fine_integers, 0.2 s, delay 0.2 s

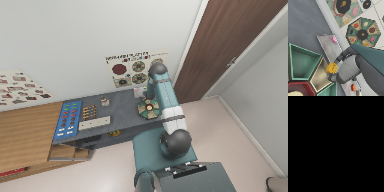R 588 10 79, 7 -20 -98, 96 28 1, 20, tips 15 22 124, 16 70 125, 6 44 68. Base. Camera 10 159 985, 55 -11 -83, -20 -98 0
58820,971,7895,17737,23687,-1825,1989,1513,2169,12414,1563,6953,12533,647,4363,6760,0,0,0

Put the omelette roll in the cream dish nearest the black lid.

50520,-7042,7697,19575,22234,-2215,489,1595,2503,12387,1600,6570,12467,644,4365,6750,-3,0,3
